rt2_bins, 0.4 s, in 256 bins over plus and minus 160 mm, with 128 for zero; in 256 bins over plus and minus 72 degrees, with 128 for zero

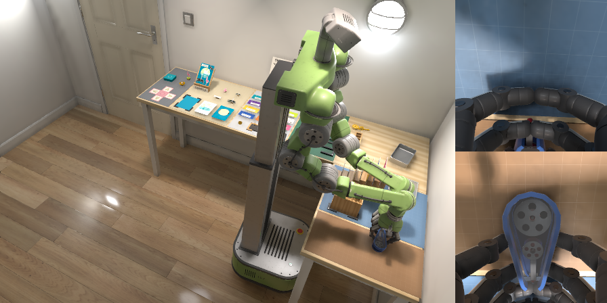R 480 -185 35, 1 0 -100, -100 5 -1, 43, tips 18 -28 146, 18 31 146, -18 23 146, -18 -21 146. L 483 -117 7, -1 -18 -98, 100 -5 0, 0, tips 18 9 130, 18 -4 130, -18 -6 130, -18 7 130. Base. Camera 115 -1233 1301, -25 69 -68, 93 37 3

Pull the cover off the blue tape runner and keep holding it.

0 127 128 138 128 128 128 198 128 128 128 128 128 128 128 128 128 128 128 128 128 128 128 128 128 128 254 128 128 128 128 128 128 128 128 128 128 128 128 128 128 128
